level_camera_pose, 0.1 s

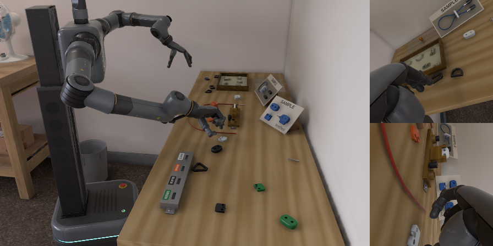R 130 557 1177, 61 72 -34, 61 -15 78, 26, tips 17 17 107, 27 75 109, 6 44 75, -13 40 67. L -38 443 1807, 0 100 0, -98 0 -18, 96, tips 17 13 122, 29 -106 123, 6 -107 125, -18 -107 121. Base. Camera 592, -1 40 91, 100 2 0
R532639544561572466561485578026t500500500i500500500m500500500r500500500 L491611702500600500402500482096t500500500i500500500m500500500r500500500 B500500500

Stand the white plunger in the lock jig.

R534643543561572466560486579022t500501500i500499500m500499500r500499500
